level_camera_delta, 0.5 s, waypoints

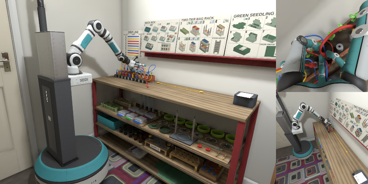R 12 276 1927, 72 54 45, -39 84 -38, 21, tips 0 -19 133, 113 -37 129, 11 15 132, -11 14 132, -117 -38 124. Base. Camera 1173, 1 27 96, 100 -2 0

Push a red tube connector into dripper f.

R498505498499499500513t500494500i500500500m482512494r520515493l495501493 B500500500
